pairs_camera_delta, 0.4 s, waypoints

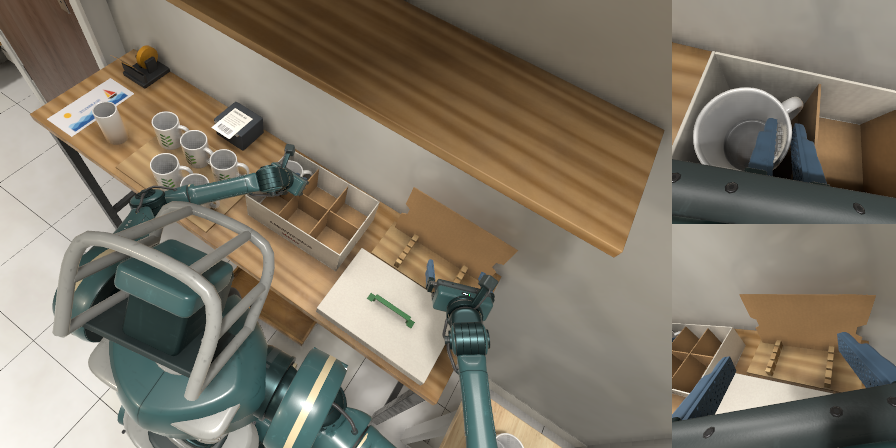R 271 109 962, 13 -50 86, 97 24 -1, 110. L -110 -138 1305, 30 -11 95, 82 54 -19, 17. Base. Camera 1149, 11 -50 -86

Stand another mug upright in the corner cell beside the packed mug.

R: position x=+0 y=+0 z=+0 | L: position x=-2 y=-28 z=-45 rotation rx=+0.0 ry=+0.6 rz=+0.2 | base forward=+0 left=+0 turn_left=+0.0
